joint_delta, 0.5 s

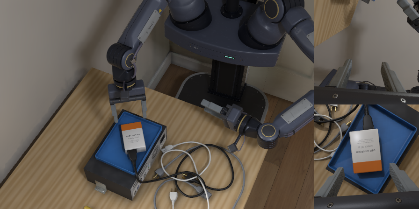R joints -34 56 -53 72 -143 -56 -50, 632 -143 183, 25 15 -96, 53 -85 0, 82. L joints 51 85 68 82 -8 68 11, 486 69 153, -21 -98 -4, 34 -11 94, 53. Torso joints 532. Camera 1362 299 1391, -54 -25 -81, -38 92 -3

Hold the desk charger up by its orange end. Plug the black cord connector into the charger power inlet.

R490487486486490471511500 L500500500500500500500500
